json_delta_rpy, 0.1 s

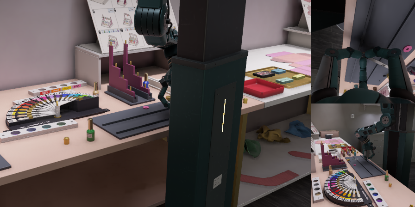R 91 -145 35, 1 -2 -100, 89 -45 2, 10, tips 0 -13 136, 12 7 137, -12 7 137. Base. Camera -741 1040 564, 58 -74 -33, -78 -63 4

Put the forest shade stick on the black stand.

{"arm": {"position": {"x": 15.2, "y": 17.6, "z": 0.4}, "rotation": {"roll": -0.1, "pitch": -0.2, "yaw": -3.9}, "grip": 0.00}}
